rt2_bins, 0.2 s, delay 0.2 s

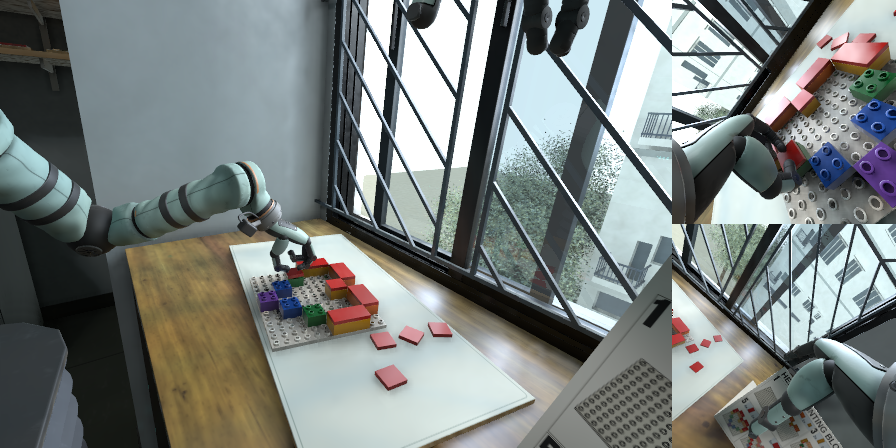R 469 -170 403, 0 0 -100, 100 0 0, 81, tips 13 -10 103, 18 89 104, 3 90 105. L 525 248 41, 0 1 -100, -99 10 0, 6, tips 14 -25 90, 15 -51 91, 5 -36 61. Camera 296 -316 356, 47 82 -33, 88 -48 5

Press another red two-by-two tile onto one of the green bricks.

0 128 128 128 128 128 128 0 128 128 128 128 128 128 128 128 128 128 128 125 128 128 128 233 128 128 128 127 128 128 128 128 128
